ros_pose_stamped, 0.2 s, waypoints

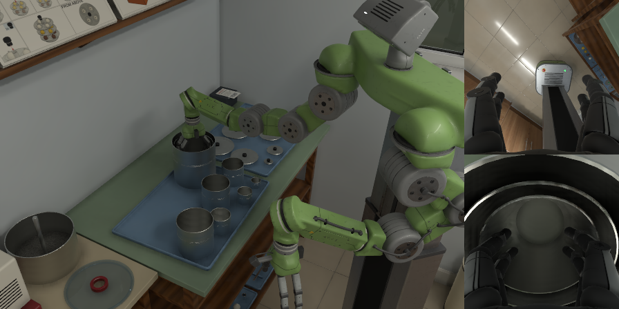R 418 -663 127, -2 1 -100, -99 -11 2, 87, tips 19 -57 148, 18 46 149, -18 45 149, -18 -51 149. L 355 158 228, 0 0 -100, 0 -100 0, 126, tips 18 74 147, 18 -74 147, -18 -74 147, -18 74 147. Base. Camera 696 875 1177, -23 -80 -56, -96 27 1
right_pose: {position: {x: 0.4179, y: -0.6634, z: 0.1265}, orientation: {x: 0.744, y: -0.668, z: -0.011, w: 0.002}}
right_gripper: {position: 0.0872}
right_thumb: {thumb_x: 0.0187, thumb_y: -0.0574, thumb_z: 0.1484}
right_index: {index_x: 0.0184, index_y: 0.0458, index_z: 0.1492}
right_middle: {middle_x: -0.0184, middle_y: 0.0454, middle_z: 0.1489}
right_ring: {ring_x: -0.0184, ring_y: -0.0513, ring_z: 0.1490}
left_pose: {position: {x: 0.3550, y: 0.1576, z: 0.2281}, orientation: {x: -1.000, y: 0.000, z: 0.001, w: 0.000}}
left_gripper: {position: 0.1261}
left_thumb: {thumb_x: 0.0184, thumb_y: 0.0740, thumb_z: 0.1466}
left_index: {index_x: 0.0184, index_y: -0.0741, index_z: 0.1465}
left_middle: {middle_x: -0.0184, middle_y: -0.0741, middle_z: 0.1465}
left_ring: {ring_x: -0.0184, ring_y: 0.0741, ring_z: 0.1465}
base: {forward: 0.0000, left: 0.0000, turn_left: 0.000}

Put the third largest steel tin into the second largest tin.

right_pose: {position: {x: 0.4176, y: -0.6632, z: 0.1261}, orientation: {x: 0.744, y: -0.668, z: -0.010, w: 0.001}}
right_gripper: {position: 0.0741}
right_thumb: {thumb_x: 0.0186, thumb_y: -0.0506, thumb_z: 0.1485}
right_index: {index_x: 0.0184, index_y: 0.0398, index_z: 0.1488}
right_middle: {middle_x: -0.0184, middle_y: 0.0389, middle_z: 0.1486}
right_ring: {ring_x: -0.0184, ring_y: -0.0428, ring_z: 0.1496}
left_pose: {position: {x: 0.3549, y: 0.1578, z: 0.2283}, orientation: {x: -1.000, y: 0.000, z: 0.000, w: 0.000}}
base: {forward: 0.0001, left: 0.0000, turn_left: 0.000}
